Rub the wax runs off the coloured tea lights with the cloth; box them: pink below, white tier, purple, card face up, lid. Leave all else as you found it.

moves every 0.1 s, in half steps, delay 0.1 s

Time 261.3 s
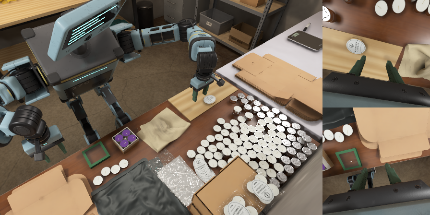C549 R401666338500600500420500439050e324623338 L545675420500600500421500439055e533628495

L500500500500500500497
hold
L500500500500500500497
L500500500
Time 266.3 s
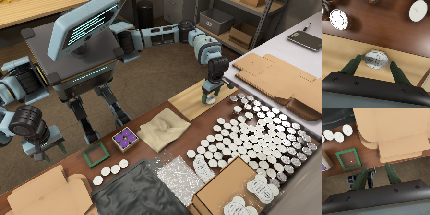C549 R401667338500600500420500439050e324623338 L562690431500600500420500439082e533634502

hold
L500500500500500500497
hold
L500500500500500500497
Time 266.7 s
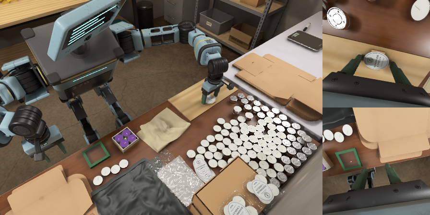C549 R401667338500600500420500439050e324623338 L562691431500600500420500439079e533635502

hold
L500500500500500500497
hold
L502500499500500500497
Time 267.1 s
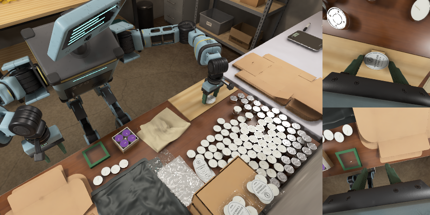C549 R401667338500600500420500439050e324623338 L562691431500600500420500439073e533635502

hold
L500500500500500500497
hold
hold
hold
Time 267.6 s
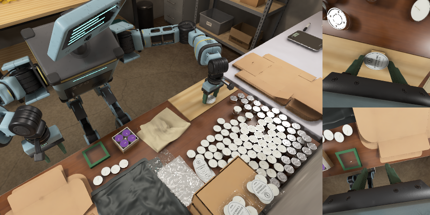C549 R401667338500600500420500439050e324623338 L562691431500600500420500439069e533635502

L500478500
L497454497
L482438488
L461436475
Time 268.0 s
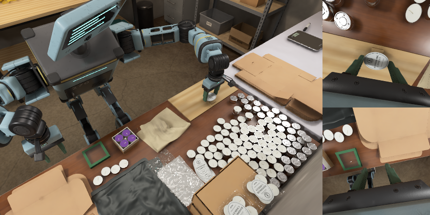C549 R401667338500600500420500439050e324623338 L561684430500600500421500439069e533634502

L430454454500498500500e499474472
L402478435500496500500e501478458
L388492428e501484447
L386500427501496502500e499484437
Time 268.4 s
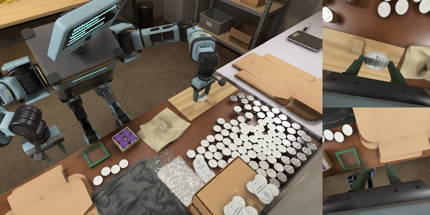C549 R401666338500600500420500439050e324623338 L544676419500600500422500438069e533629496

L386502427e496484430
L386500427500496500500e492486421
L384498428e486486412
L386500427498498501500e480482413
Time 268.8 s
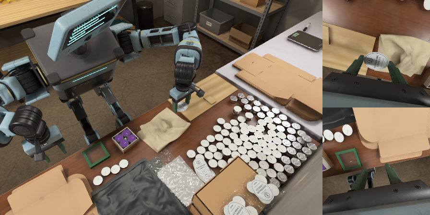C549 R401667338500600500420500439050e324623338 L519676403501600501424501436069e532625481

L386502427498496501500e473486407
L386500427e464488402
L385500426499496503500e454486400
L386500427e446490399
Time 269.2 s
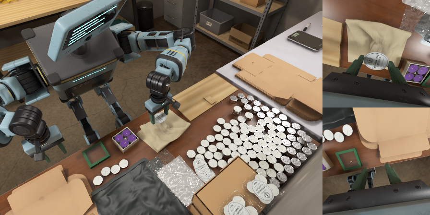C549 R401667338500600500420500439050e324623338 L493676387501600500425501434069e526622459

L387500429498496501500e438494403
L393504435e435500410
L413510446500498500500e441500430
L434518459e454506450
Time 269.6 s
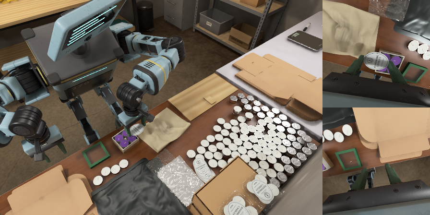C549 R401667338500600500420500439050e324623338 L469676372500600500427500432069e512620438

L458526473e469514463
L476530484e486514482
L490518491
hold
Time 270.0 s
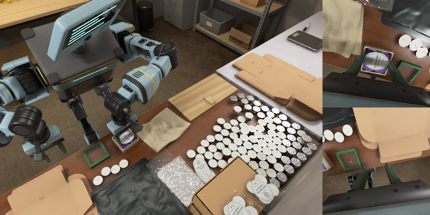C549 R401667338500600500420500439050e324623338 L461682366500600500427501431069e505622429

L500500500
hold
L498500501
L494502507
L490506511
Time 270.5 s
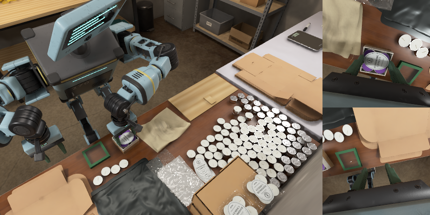C549 R401667338500600500420500439050e324623338 L460682366500600500427500432069e504623429

L491508510
L494508507
hold
hold
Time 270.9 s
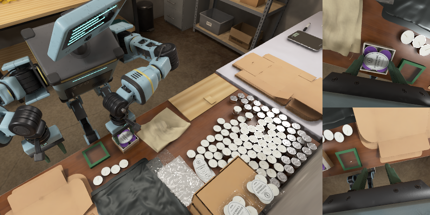C549 R401667338500600500420500439050e324623338 L459684368500600500427500432069e505623429

L500500500
hold
hold
L500500500500500500507
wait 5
L500480500
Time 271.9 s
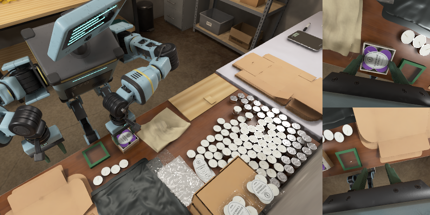C549 R401667338500600500420500439050e324623338 L459684368500600500427500432076e505623429

L503458501
L514442513
R503500501500500500540 L531438530
R515506509500500500540 L555456552e545472559
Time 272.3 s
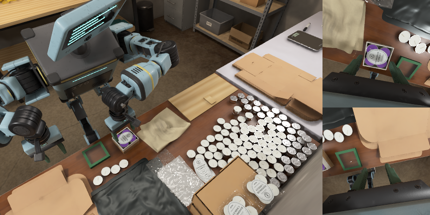C549 R401667337500600500420500439050e324623338 L460676370500600500427500431076e506620431

R533514521500500500540 L576478574e565484585
R561526535500500500530 L587488585e570500596
R580534544 L587494586e563504601
R580538544 L587494586
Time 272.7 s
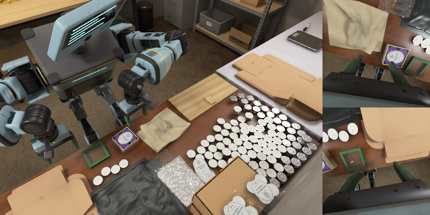C549 R408670342500600500420500439102e331623336 L475669385500600500427500431076e518617448

R571540539 L587494586
R555544531500502500500 L587494586
R540544522 L587494585e530518609
R524542516 L581494582e518514603
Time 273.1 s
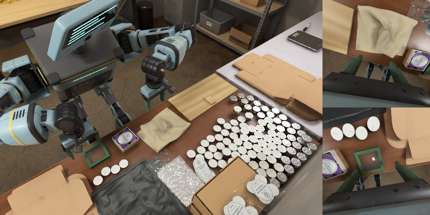C549 R424679351500600500420500440103e348624333 L494668404500600500427500432076e529620472

R515534509 L574494575e511514596
R506520504 L557496556
L537498536
L519498518
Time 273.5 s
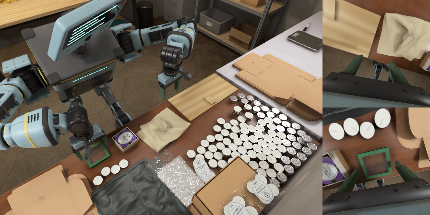C549 R428686353500600500420500440103e353627333 L510667420500600500427499432076e532623492

R500500500
hold
hold
R500516500
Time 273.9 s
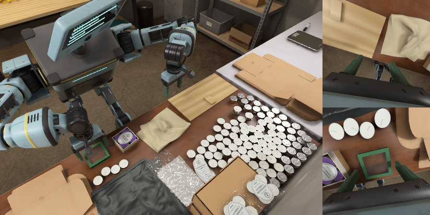C549 R428686353500600500420500440103e353627333 L512667422500600500427500432076e532624495

R500530500e499508498
R500532500e506508499
R500524500 L500500500
R500514500
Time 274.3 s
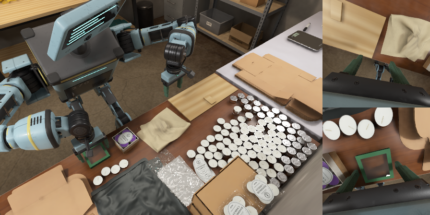C549 R428691353500600500420500440103e353628333 L512667422500600500427500432076e532624495

hold
R500500500
R500500500500500500497
hold
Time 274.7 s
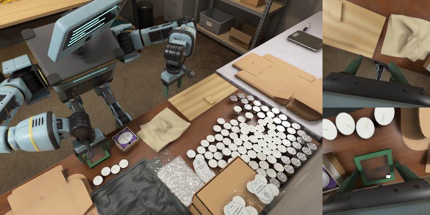C549 R428693353500600500420500440103e353629332 L512667422500600500427500432076e532624495

R500500500500500500497
hold
R500500500500500500497
hold
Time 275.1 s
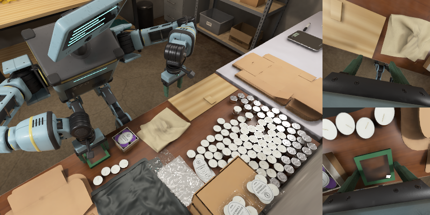C549 R428693353500600500420500440094e353629332 L512667422500600500427500432076e532624495

R500500500500500500497
hold
R500500500500500500497
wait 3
R500480500
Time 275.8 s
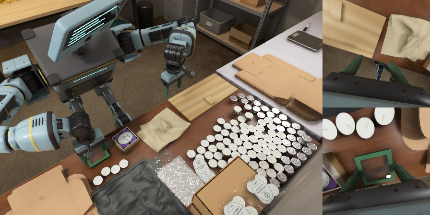C549 R428693353500600500420500440090e353629332 L512667422500600500427500432076e532624495

R500458500
R502440499
R507436501
R528456510500496500500
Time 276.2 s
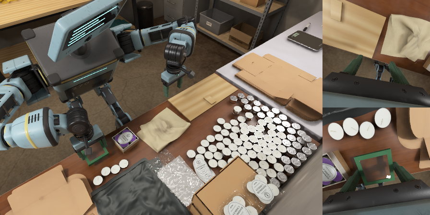C549 R428685353500600500420500440090e353626333 L512667422500600500427500432076e532624495

R555482517500494500500e559482510
R583498525500492500500e590488516
R603502532500490500500e604494523
R606506535500490500500
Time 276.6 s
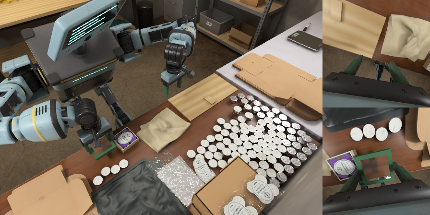C549 R439679356500600500422500437090e365622335 L512666422500600500427500432076e532624495

R600504531500492500500
R576502524499492498500
R548502516
R525500507499498498500
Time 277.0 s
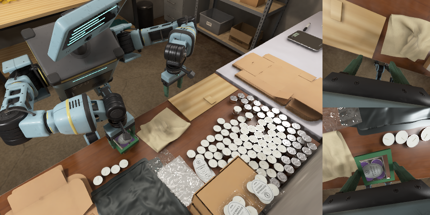C549 R460680363499600500427500432090e386623342 L512667422500600500427500432076e532624495

hold
hold
hold
R489504509
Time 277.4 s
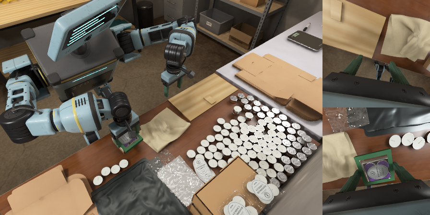C549 R463680364500600500427500431090e388623343 L512667422500600500427500432076e532624495

R478506520
R478508520
R484508518
R490510511
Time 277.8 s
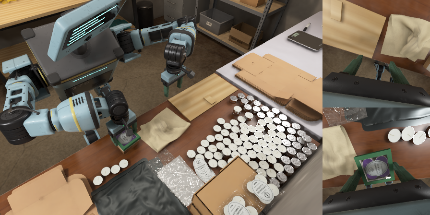C549 R460681367500600500427500431090e386624342 L512667422500600500427500432076e532624495

R497512503
R500514500
R500514500
R500514500
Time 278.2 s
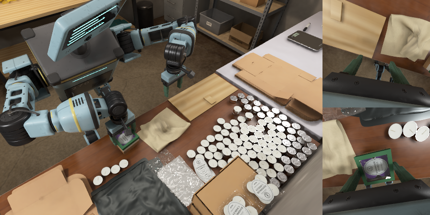C549 R459683369500600500427500431090e386625342 L512667422500600500427500432076e532624495

R500514500
R500508500
hold
R500502500
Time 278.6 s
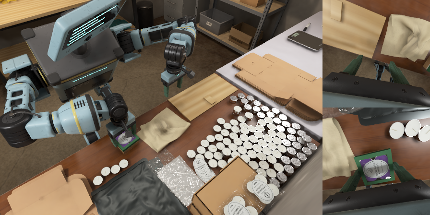C549 R459686369500600500427500431090e386626341 L512667422500600500427500432076e532624495

hold
hold
R500504500
R500506500
hold
R500508500500500500512
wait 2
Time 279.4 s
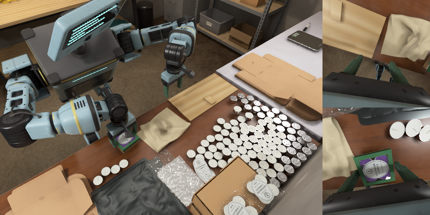C549 R459687369500600500427500431103e386627341 L512667422500600500427500432076e532624495

hold
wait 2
R500476500e500478504
R497452497e495468504
R485430491
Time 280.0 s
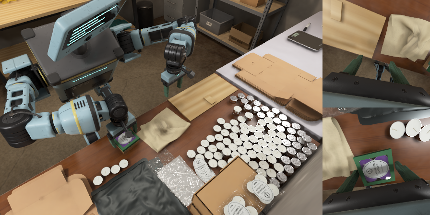C549 R459685369500600500427500431103e386625342 L512667422500600500427500432076e532624495

R465424480500502500500
R432442464500504500500
R403470448501506502500
R387486440501506502500e383500470
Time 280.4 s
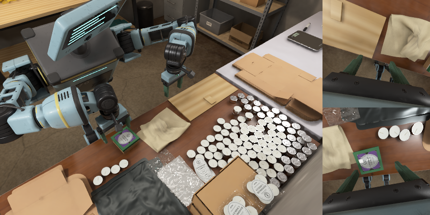C549 R450671364501600500426500432103e376618339 L512667422500600500427500432076e532624495

R384490439500506500500e376500480
R384494439500506500500e375508489
R387494440501506502500e381516497
R389494441501506502500e385518506
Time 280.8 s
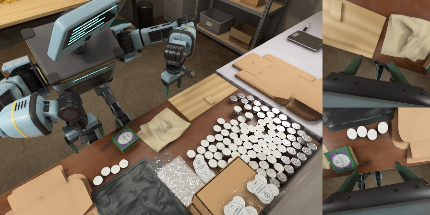C549 R425668351501600500423501436103e349619334 L512667422500600500427500432076e532624495

R398494446501506502500e394518513
R423496457501506502500
R449498472
R475500487
